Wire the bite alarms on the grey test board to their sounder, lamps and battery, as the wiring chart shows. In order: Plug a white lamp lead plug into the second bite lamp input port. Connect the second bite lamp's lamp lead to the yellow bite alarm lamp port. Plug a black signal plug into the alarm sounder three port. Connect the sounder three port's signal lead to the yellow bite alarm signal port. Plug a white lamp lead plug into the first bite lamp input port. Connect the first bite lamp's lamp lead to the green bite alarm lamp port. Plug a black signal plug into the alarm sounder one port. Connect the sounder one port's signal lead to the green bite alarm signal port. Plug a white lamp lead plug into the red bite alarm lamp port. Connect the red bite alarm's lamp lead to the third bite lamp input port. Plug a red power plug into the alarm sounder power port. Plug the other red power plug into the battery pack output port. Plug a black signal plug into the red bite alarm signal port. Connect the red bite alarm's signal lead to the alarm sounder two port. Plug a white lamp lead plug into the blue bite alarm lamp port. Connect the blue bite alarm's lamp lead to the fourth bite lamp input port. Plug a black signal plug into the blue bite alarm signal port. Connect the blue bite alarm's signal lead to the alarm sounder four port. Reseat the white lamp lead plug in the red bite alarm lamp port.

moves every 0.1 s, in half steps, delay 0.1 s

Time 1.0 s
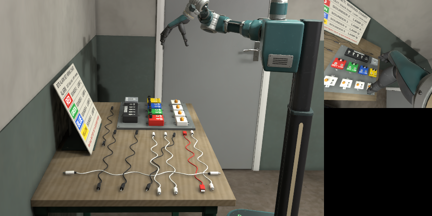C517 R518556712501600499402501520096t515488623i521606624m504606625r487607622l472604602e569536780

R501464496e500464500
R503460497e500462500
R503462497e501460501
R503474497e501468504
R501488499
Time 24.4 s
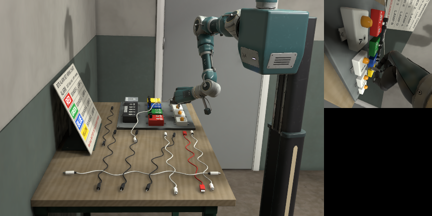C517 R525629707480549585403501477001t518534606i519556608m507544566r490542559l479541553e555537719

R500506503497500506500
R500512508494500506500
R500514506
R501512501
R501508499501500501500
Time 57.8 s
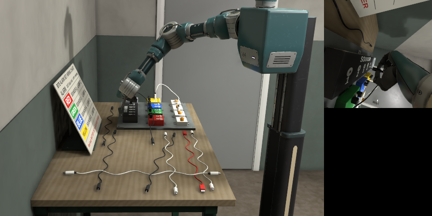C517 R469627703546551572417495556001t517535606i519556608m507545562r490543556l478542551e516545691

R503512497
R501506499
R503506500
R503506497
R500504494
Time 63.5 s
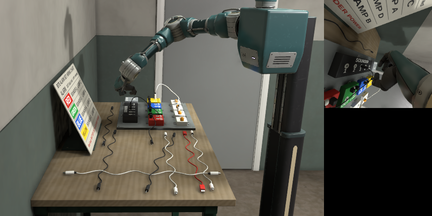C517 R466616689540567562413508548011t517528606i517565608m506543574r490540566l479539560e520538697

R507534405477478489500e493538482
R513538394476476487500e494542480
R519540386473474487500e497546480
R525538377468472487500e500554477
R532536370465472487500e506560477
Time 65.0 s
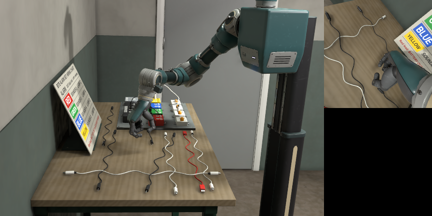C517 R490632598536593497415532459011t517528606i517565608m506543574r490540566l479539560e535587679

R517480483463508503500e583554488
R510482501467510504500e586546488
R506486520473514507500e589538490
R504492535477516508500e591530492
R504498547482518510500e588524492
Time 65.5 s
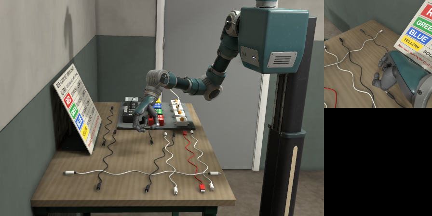C517 R492628596530589466410515459011t517528606i517565608m506543574r490540566l479539560e558601675

R504502555486520508500e585518492
R507504561490520507500e579512492
R508506565496520507500e575506493
R511508565499518507500e568502495
R514508562500516506500e561498496
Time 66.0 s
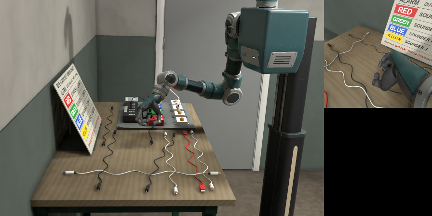C517 R493629614514587452403503477011t517528606i517565608m506543574r490540566l479539560e585605672

R514508557501514504500e552496496
R513508550504512504500e542496497
R511506540503510503500e534496497
R510504530501508501500e525496500
R507502518501504501500e516496501
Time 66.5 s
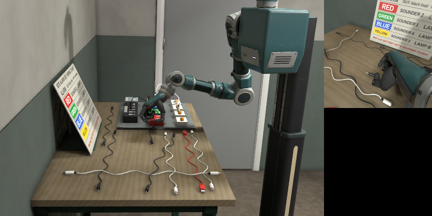C517 R496630627506588453401500488011t517528606i517565608m506543574r490540566l479539560e596604671

R504500507
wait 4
R500500497
hold
hold
R501504499i500499500
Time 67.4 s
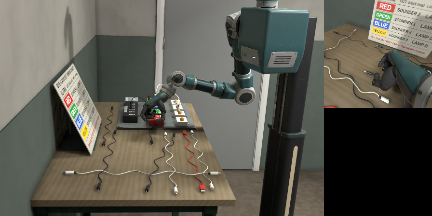C517 R496631628506588453401500488011t517528606i517565608m506543574r490540566l479539560e597604671

R501526499503502500500t500502500i500498499
R501548499t500505499i501495498m500500498r500500498l500500498
R503546497t500501500i500499500m499500500r499500500l501500500
R501532499i500501501
R501516499m500500501r500500501l500500501
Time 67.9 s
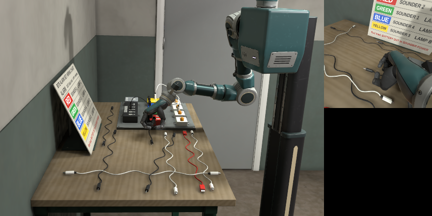C517 R496639628506589454401500489007t518531606i518562607m506543573r490540565l479539559e598604670

Ri500501500
hold
R501500499
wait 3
R497506486
R496514473500498500500
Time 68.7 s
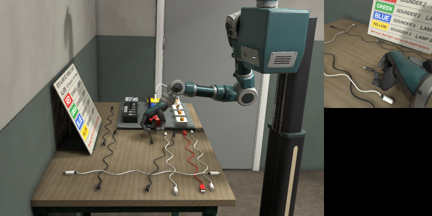C517 R496641628505589454401500489009t517530606i518564608m506543574r490540566l479539560e598604669

R496522465
R494530466500498500500
R499532476
R500528489
R501520496
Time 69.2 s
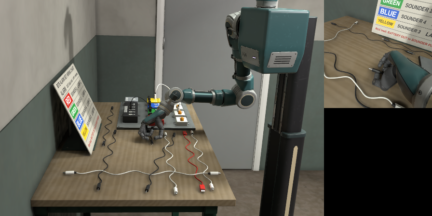C517 R495648621507588454401501487009t517530606i518564608m506543574r490540566l479539560e596606665

R501514499
R501508499
hold
Rt500502500i500497500
Rt500505500i500495500
hold
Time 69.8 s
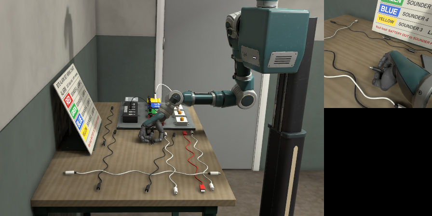C517 R495651620506588454401500487008t518530606i518564608m506543574r490540566l479539560e596607664

Ri501495500
Ri501495501
Ri500498501
Rt500499500i500499499
Rt500502498i500498497m500500497r500500497l500500498
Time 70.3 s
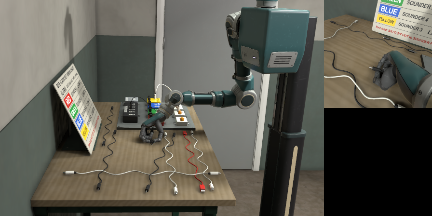C517 R495650620506588454401500487001t518534606i519558608m506543574r490540566l479539560e596607664

Rt501504498i501496497l501500497
Rt500504498m500500497r500500497
Rt500504499m500500497r500500497l501501497
Rt500502500i500498500m500500497r500500497
Rm500500497r500500497l500500498
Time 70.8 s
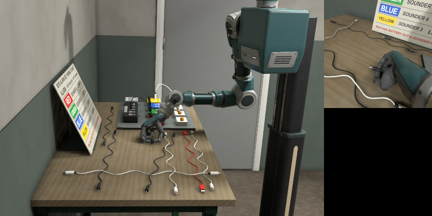C517 R495651620506589454401500487000t518535605i519557606m506543570r490540562l479540556e596607664

R501498499i500497499m500500497l500500498
R501486499t500503499i500496499m500500497r500501498l500500498
R501470499501500501500i500497499m500500497r500501498l500501498
R501450504504498501500t500502499i500498499m500501498
R501432507506498500500m500501500r499501500l500501500e493498510
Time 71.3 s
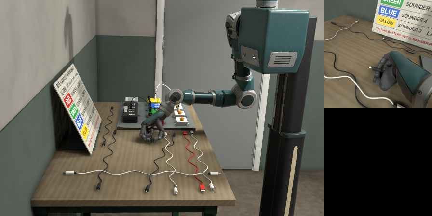C517 R495648620506589454401500487001t518535606i519557608m506544565r490541559l479540553e596607664

R500414514508496500500m500500501e483498517
R500404523511494503500t500503499m500500501
R500404537513488501500i501497498r500501499
R498410549513482501500t500504498i501496498m500501499r500501498l500500499
R497418562513476504500i501495498m500501498l500500498
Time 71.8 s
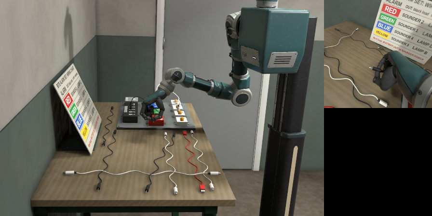C517 R495623628507593464402500480001t518535606i519557607m506544565r490542558l478541553e588603676

R498424569513474504500t501505498r500501498
R498428572514472503500
R498430575513472504500t501506498i501494498m500500499e466454565
R498434578514472506500l500501500e473454555
R498438581513470507500e477452551
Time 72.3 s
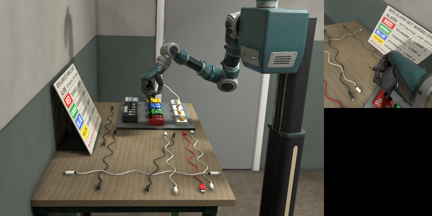C517 R494602649510597478410500457001t518535606i519556608m506545563r490543556l478541551e579591695

R497440582513470507500e480454545
R497442585514472509500
R497444585514472509500t501507497i501494497
R498448586513472510500t500506497i500495497
R498450589513472513500i501494497
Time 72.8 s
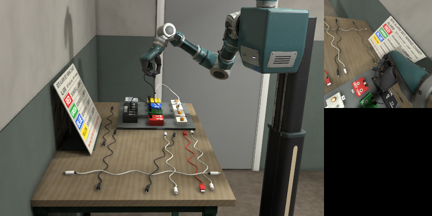C517 R492586673506600493425500434001t518535606i519556608m506545563r490543556l478542551e575579706

R498452589514474514500
R500456591515476516500
R500462593515478518500t501507497
R501470595517482523500t501506497i501495497
R501480595520488526500i501494497
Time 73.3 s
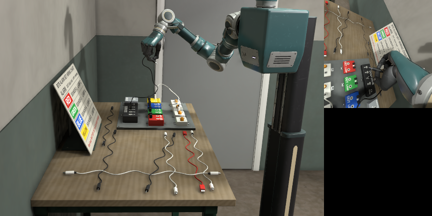C517 R491575699491599506443499418001t518535606i519556608m506545563r490543556l478542551e573572710

R505506593524500533500
R508532591530510538500
R512554583532518541500
R515566572532522541500
R517578565534524540500
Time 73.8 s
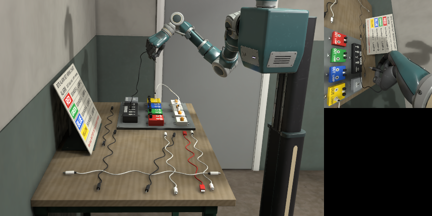C517 R492581725461587531438500421001t518535606i519556608m506545563r490543556l478542551e585586700

R515586558535524535500
R514592551534522531500
R511596545531520528500
R510598538525514523500
R507600530520508517500
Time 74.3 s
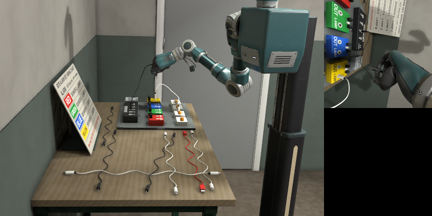C517 R495601741448561559425500434001t518535606i519556608m506545563r490543556l478542551e594599681

R504590521514504511500e494520460
R503574514507500507500e489514475
R501554507504498504500i500495497
R501538501t501503498i500497498
R500520497t501503499m500500502r500500501l501499501
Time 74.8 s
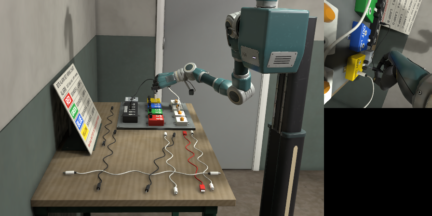C517 R496623748444549567423500436001t518535606i519556608m506545563r490543556l478542551e594604672

Rm500499503r500499502l501499502
Rt500503499r500499502l501499502
R501498499r500499502
hold
hold
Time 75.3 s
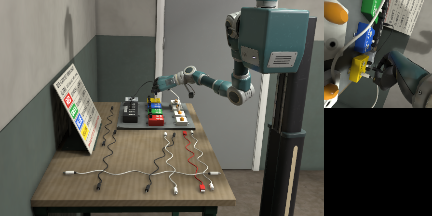C517 R496626748444549567424500436001t519535606i519556608m506544566r490542558l478541553e594605671

hold
R497506494501500499500
R492512491503500497500
R493518493
R499518496
R501514496
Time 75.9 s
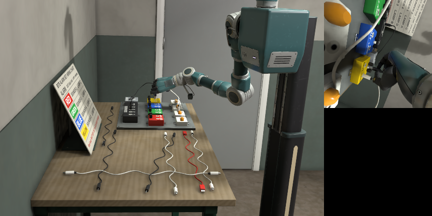C517 R495628747444549567424502436001t518535606i519556608m506544566r490542559l478541553e593605670

R501506499
R501504499
R501504499
R501506496
R501506496
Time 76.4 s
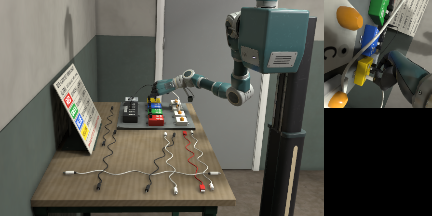C517 R495631747444549567424502436001t518535606i519556608m506544566r490542559l478541553e593605670

hold
Rm500500501l500500501
R501500499t501504498
Rt501505498i501496498m500500499r500501499l500500499
Rt501507497i501493497
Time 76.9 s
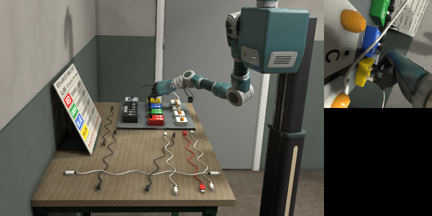C517 R495632746444549567424502436001t518535606i519556608m506544566r490542559l478541554e593605670

R503504497t502514493i503487492r500500499l501500499
R503510497t503522486i505480485
R504514499t503524484i505478483m500501499r500500499l500500499
R503516500r500501498l500501499
R504516501m500501499l500501499
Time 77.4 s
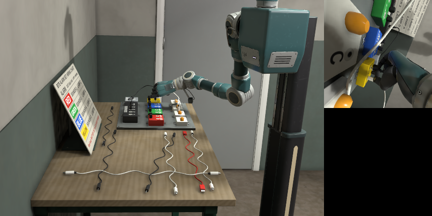C517 R495633746444549567424502435000t518536606i518557608m506544565r490542558l479541552e593605669

R506518500t504523484i506477482m500500499
R506520500l500500499
R506524500
hold
hold
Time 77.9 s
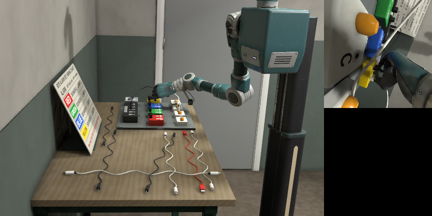C517 R495635747444548567424501435000t517537606i518557609m507545563r490543556l478542551e592606669

R504510499
R504506499
R504502499
R504498499t504518489i505481487
R504496499t501506497i501493496
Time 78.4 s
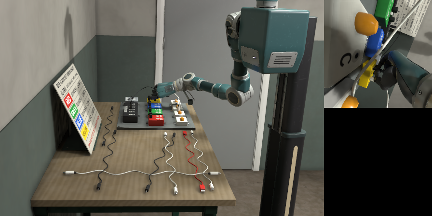C517 R495635747444549567424502436000t517537606i518557609m507545563r490543556l478542551e593605669

Rt500499500i500501500
hold
Rt500498500i500502500
Rt500497500i500501500
Rt499493501i499505499m500500502r500499501l500499501
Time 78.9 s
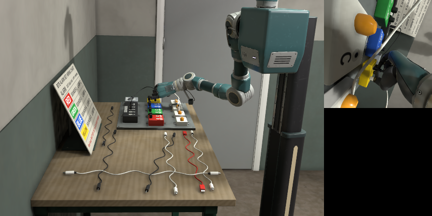C517 R496634747445549567424502436002t517535606i518560609m507545563r490543556l478542551e593605669

Rt500494500i499507498m500499505r500498504
Rt500496500m500500506l501498505
Ri500502500m500500506r500499507l501499504
R501496496i500499500m500500506
R506482492r500500504l501499503
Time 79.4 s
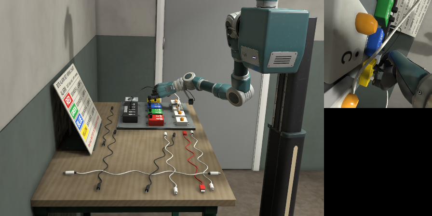C517 R496634747445549567424502436011t517529606i517567608m506544570r490541562l478540555e593605669

R510464487500498500500i500499500r500500502
R509446483497494500500r500500502l500499502
R503436477493488496500m500500501l500500502e511488523
R492436460487472487500
R480444443480456480500
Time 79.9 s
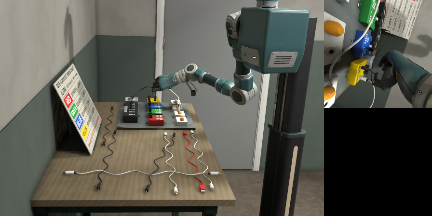C517 R496620740440555558431501427011t517529606i517566608m507544574r490541566l479539559e597602674

R472460429480448474500t500503499i500497499m500500499r500500499
R468470419482444470500t500501500i500499500m499500500r500499500
R465478411483444469500t501504499i501496499m500500499r500500499
R466482407487444467500t500499501i500500501m500500501r499500500
R468484405492444466500t500499501
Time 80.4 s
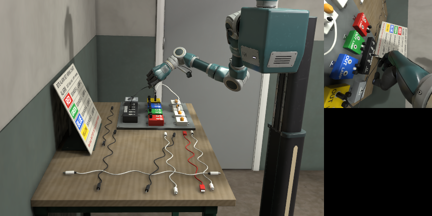C517 R489614720438576520470501405007t518531606i518563607m506544573r490540566l479539559e592593691

R471486405494444466500
R476490405497444466500
R481492407503444466500r501500500
R488494408506446466500
R496496411509446469500e414450518
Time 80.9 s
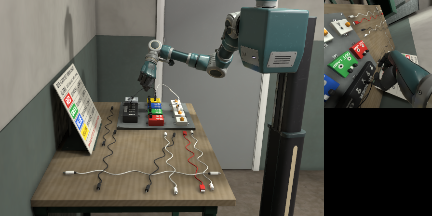C517 R483612693464593493522502403009t517530607i518564608m506544574r490540566l479539559e572580704

R509500412511446469500e421436522
R520504415516446470500e425442512
R530506420518446473500e428460495
R534508418518446476500e429474483
R540512418520448477500e434486473
